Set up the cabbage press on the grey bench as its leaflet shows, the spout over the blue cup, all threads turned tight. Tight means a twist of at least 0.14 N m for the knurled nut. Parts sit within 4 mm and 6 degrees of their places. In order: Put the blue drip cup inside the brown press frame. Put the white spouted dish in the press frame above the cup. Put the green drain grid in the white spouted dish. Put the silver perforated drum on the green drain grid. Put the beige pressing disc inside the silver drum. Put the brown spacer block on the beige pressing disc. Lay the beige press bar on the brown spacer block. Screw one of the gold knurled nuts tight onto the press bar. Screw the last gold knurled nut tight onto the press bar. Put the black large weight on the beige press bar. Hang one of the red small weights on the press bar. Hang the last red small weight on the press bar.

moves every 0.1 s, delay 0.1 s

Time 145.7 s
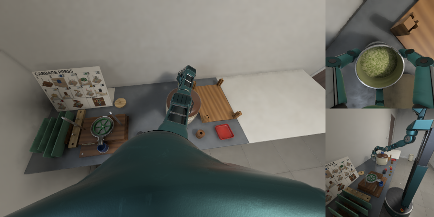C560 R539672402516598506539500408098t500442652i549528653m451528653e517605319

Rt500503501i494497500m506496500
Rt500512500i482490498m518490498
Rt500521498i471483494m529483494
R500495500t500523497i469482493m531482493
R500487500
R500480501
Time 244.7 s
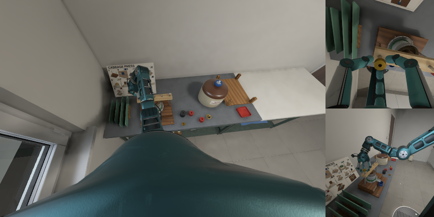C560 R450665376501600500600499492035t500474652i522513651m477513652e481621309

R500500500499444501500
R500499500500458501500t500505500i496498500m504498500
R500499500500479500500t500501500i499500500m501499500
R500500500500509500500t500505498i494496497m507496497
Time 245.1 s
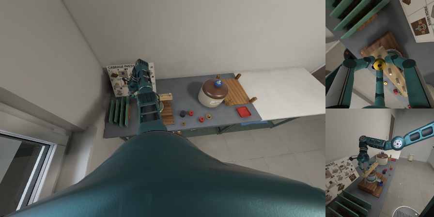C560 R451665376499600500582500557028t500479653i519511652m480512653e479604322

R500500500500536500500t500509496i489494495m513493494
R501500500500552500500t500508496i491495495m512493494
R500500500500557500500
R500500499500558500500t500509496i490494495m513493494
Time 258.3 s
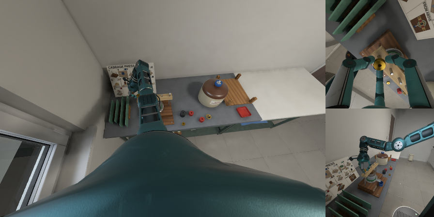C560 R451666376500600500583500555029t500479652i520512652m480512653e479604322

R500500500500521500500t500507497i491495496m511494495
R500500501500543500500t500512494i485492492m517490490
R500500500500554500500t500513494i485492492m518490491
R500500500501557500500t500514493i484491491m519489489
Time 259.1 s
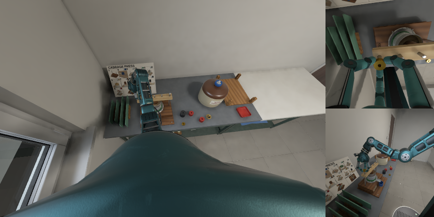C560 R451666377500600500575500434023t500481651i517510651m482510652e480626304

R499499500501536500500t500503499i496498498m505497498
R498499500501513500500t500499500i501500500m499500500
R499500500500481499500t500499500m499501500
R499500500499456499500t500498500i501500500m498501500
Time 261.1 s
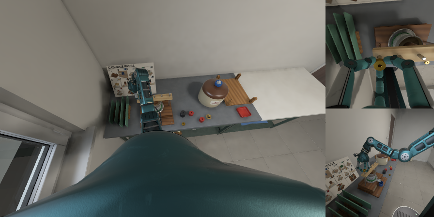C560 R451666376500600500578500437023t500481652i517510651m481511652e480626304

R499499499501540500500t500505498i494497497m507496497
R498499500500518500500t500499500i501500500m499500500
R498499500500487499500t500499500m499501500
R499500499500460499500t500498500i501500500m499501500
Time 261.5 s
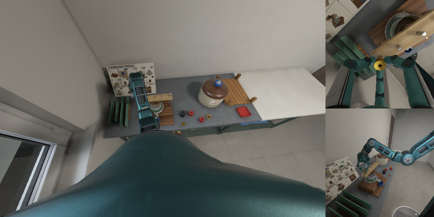C560 R451666377500600500557500418027t500480652i519511652m480512652e479628301

R500500500500445500500t500498500i500500499m498501500
R500500501499442500500t500494500i503502499m496502500
R500500501499442500500t500494500i505503500
R500500500499442501500t500502500i500500501m502499500
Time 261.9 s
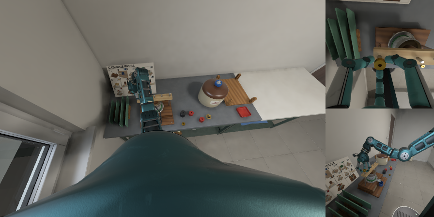C560 R450666376501600500599499483035t500474652i522513651m477513652e481620310

R500500500500443501500t500504500m504498500
R500499501500446501500
R500499500500460500500t500504500i496498500m504497500
R500499500499478500500t500501500i498499499m502499499
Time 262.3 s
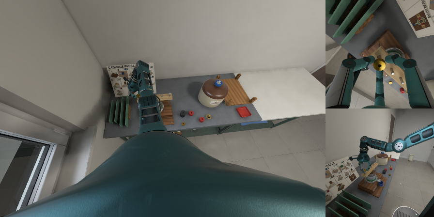C560 R451666377500600500585500553029t500478652i520511652m480512653e479605321

R500500499499492500500t500507497i491495496m511494495
Rt500509496i488493494m514492493
Rt500510495i487493493m515491492
Rt500510495i487492493m515491492
R500499500500501500500
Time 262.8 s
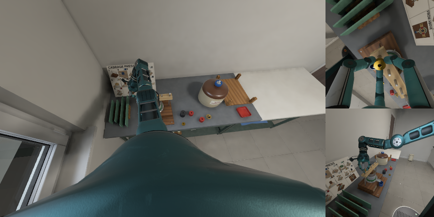C560 R451666376500600499581501559024t500480651i517510651m482511652e479602322

R500499501501512500500
R500500501501527500500
R500499500500536500500
R500499500500538500500t500512495i486492493m517490491
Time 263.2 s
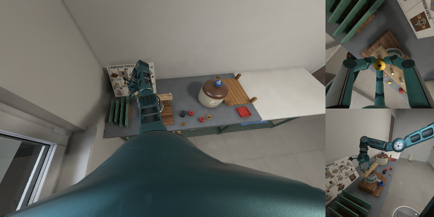C560 R451666377500600500595500532024t500480651i517510651m482511652e481611318

R500500500500539500500t500513494i483491491m519489489
R500500500500497500500t500514493i482490490m521488488
hold
hold
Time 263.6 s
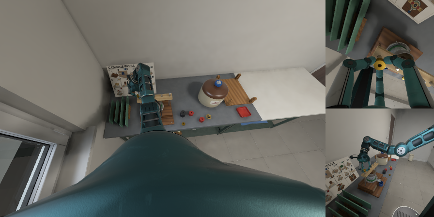C560 R451666377500600500598500521023t500480651i517510651m482510652e481613316

hold
hold
R499499500500503500500t500515493i481489489m521488488
R499498500501510500500
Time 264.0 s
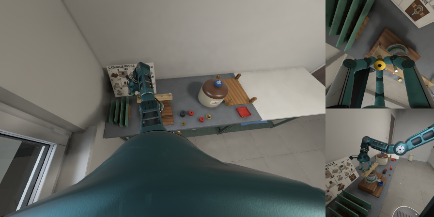C560 R451666377500600500598500519023t500481651i517510651m482510652e481614316

R499498500501524500500
R499498500500534500500
R499498500500527500500
R499499500500513500500
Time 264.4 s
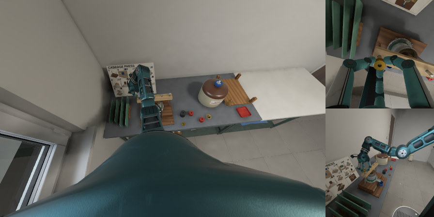C560 R451666377500600500599500483024t500481651i516509651m481511652e481620310

hold
R499499499500502500500i482490489m523486486
hold
R499499499
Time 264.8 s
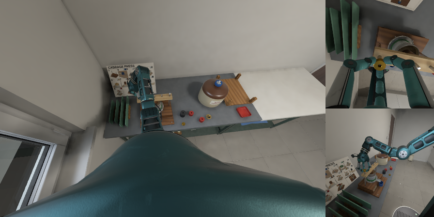C560 R450666376500600500598500480023t500482651i517510651m481511652e481621309

Rt500510495i485492492m518489490
Rt500503499i495497498m506496498
Rt500499500i499500500m499500500
Rt500498500i501500500
Rt500498500i501501500m499501500
Rt500497500i501501499m499501499
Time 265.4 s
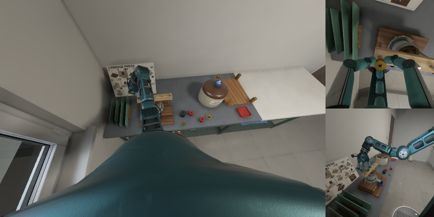C560 R450666377500600500598500480028t500480651i519511652m479512653e481621309

Rt500494500i504502499m496502499
Rt500494501i505503500m496502500
Rt500495501i505503501
Rt500497501
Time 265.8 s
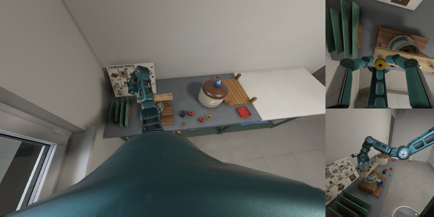C560 R450666376500600500598500479037t500474652i523513651m476514652e481621310

hold
Rt500498500
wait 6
R500501500
hold
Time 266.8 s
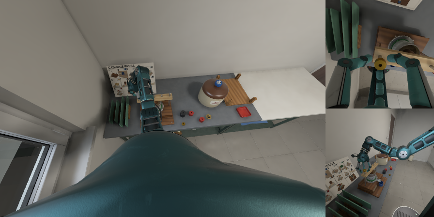C560 R450666377500600500598500479042t500471652i525515652m475514653e481621310

hold
hold
R500489500t500498500i502501500m498501500
R502478499501500500500
R509472496503500501500
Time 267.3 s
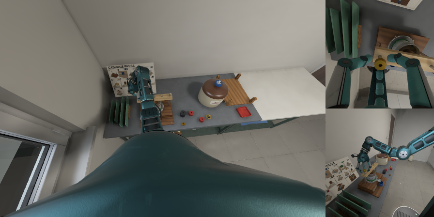C560 R450663377500600500598500479044t500470652i526515652m474515653e481620310

R519478490505501502500
R531496484508502503500
R540516478511503503500
R544528476512503503500
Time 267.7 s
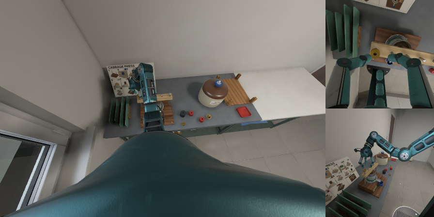C560 R460658372497600509597505478046t500469652i527516652m473516653e488630300

R543531477512503503500
R542531479510504502500
R542532480509505502500
R543531481507505501500
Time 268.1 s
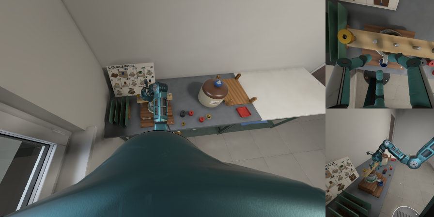C560 R477670364494596526596513474046t500469652i527516652m473516653e496641280

R544531481505506501500
R545529483502508500500
R545529483499509500500
R546528485496511499500
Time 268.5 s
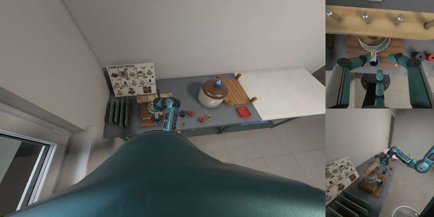C560 R495682356495595532593516466046t500469652i527516652m473516653e500645268

R546527486494512499500
R547526487492513499500
R548525488490513499500
R548525489489514500500
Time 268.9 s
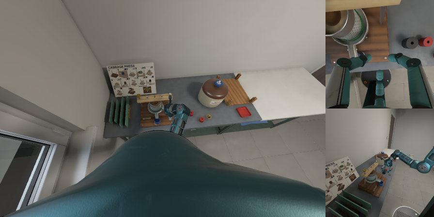C560 R515693350500597524585512449046t500469652i527516652m473516653e504645268

R548525490488515501500
R546524490488514501500
R542521491489512502500
R532517492492509501500
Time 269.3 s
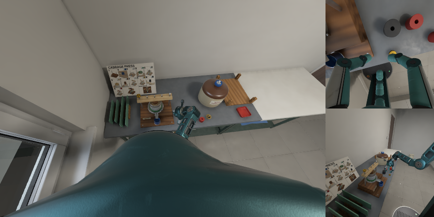C560 R534704345501600507574504432046t500469652i527516652m473516653e512642275

R521512495495507501500
R510507497
R504502499
hold
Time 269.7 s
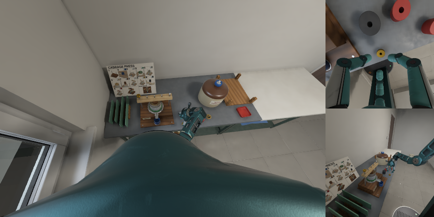C560 R542708343500600501568501426046t500469652i527516652m473516653e515640277

R500500500
R500500500499501500500
hold
R500500501500500500500
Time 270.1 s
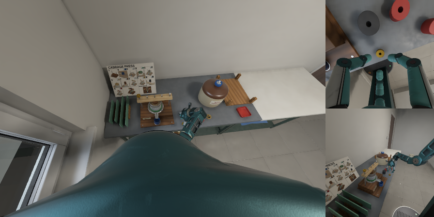C560 R542708343500600500567500426046t500469652i527516652m473516653e515640277

hold
R500500500
R500502500
R501511499
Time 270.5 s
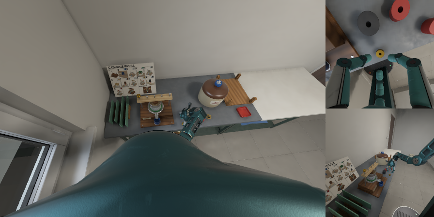C560 R542709343500600500567500426046t500469652i527516652m473516653e516640277

R501522500
R501529500
R501530500
R500525500
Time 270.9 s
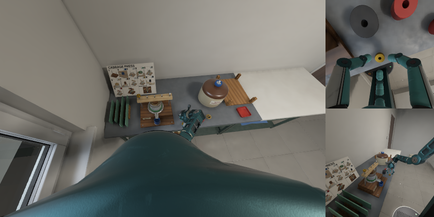C560 R543719343500600500567500426046t500469652i527516652m473516653e518638280

R500517500
R500509500
R500504500
hold
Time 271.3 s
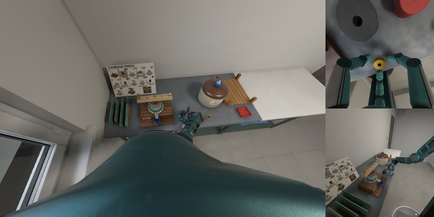C560 R543724343500600500567500426046t500469652i527516652m473516653e520636282

hold
Rt500502500i498499500m503498500
Rt500504500i496498500m505497500
Rt500504500
Rt500504500i496498500m505497500
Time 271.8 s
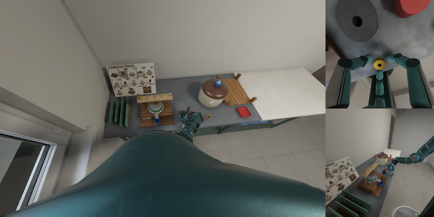C560 R543724343500600500567500426038t500472652i524514652m477513653e519637282

Rt500504500i496498500m505497500
Rt500504500i496498500m505497500
Rt500504500i496498500m505497500
Rt500504500i496498500m505497499
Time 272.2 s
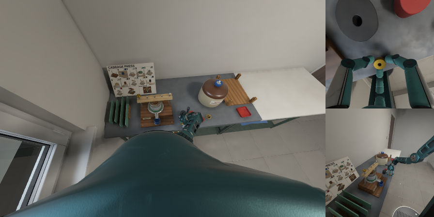C560 R543724343500600500567500426028t500477652i520512652m482510653e519637282

Rt500504500i496498500m503499499
Rt500501499i498499499m503498498
Rt500504498i494497497m507496497
hold
R500499500
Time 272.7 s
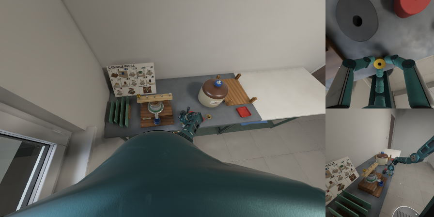C560 R543724343500600500567500426025t500478652i519511652m483510653e519637282

R500491500
R500484500
R500481500
R500483499
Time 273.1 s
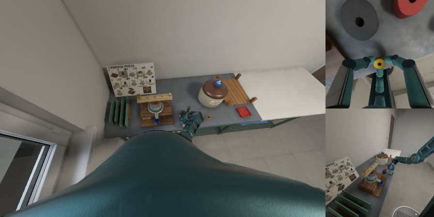C560 R543720343500600500567500426025t500478652i519511652m483510653e518638280

R500489499t500505498i494496497m507496496
R500495500i493496497m508495496
Rt500506498
hold
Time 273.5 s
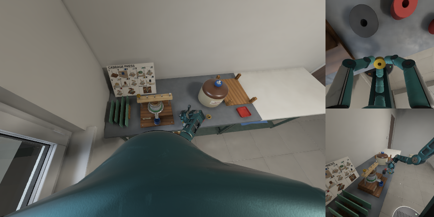C560 R543716343500600500567500426025t500478652i519511652m484509652e517639279

hold
R497489504500498500500
R493477509500496500500
R488465516500493500500
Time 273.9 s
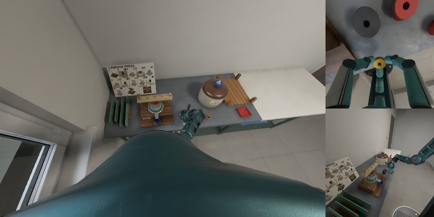C560 R541712344500600500569500428025t500478652i519511652m484509652e516639279

R483458520500490500500
R481453523500489500500
R480452524500488500500
R480452525500488500500
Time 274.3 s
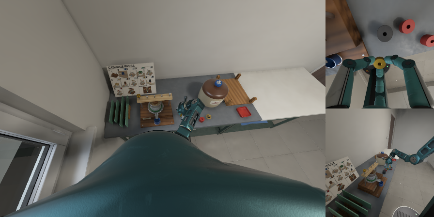C560 R534694353500600501579500439025t500478652i519511652m484509652e515637285

R480452525499488500500
R479453526499489501500
R478454527500489501500
R476456529500490500500
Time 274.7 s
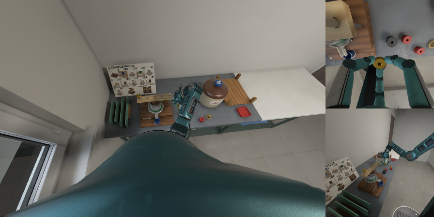C560 R525674364500600500588500453025t500478652i519511652m484509652e515630296

R474459531500492500500
R472467534500494500500
R473476534
R478487527500499501500
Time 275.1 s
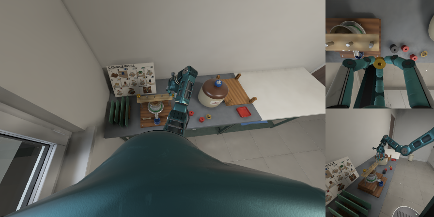C560 R514660377501600500592499461025t500478652i519511652m484509652e512620309

R486494517
R493498508
R497499504
hold
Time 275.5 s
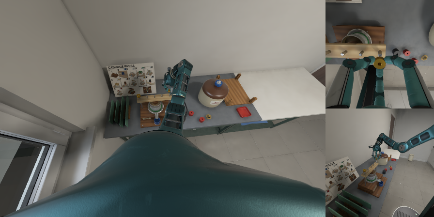C560 R510659382500600500592500461025t500478652i519511652m484509652e511616313

R499500501
Ri492495497
hold
hold
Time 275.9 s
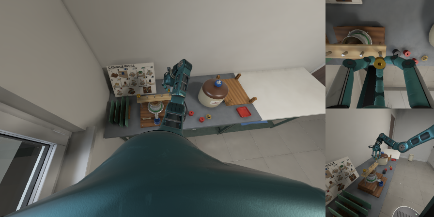C560 R510659383500600500592500461025t500478652i518511652m484509652e511616313

hold
hold
R501502499
R501504499
R501506500500500499500
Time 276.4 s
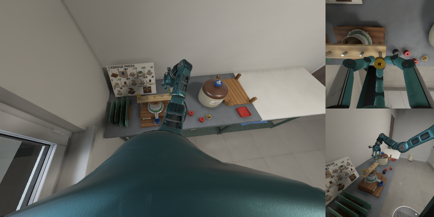C560 R510660382500600500592500461025t500478652i518511652m484509652e511616313

R501506500
R500505500
R500505500
R500505500
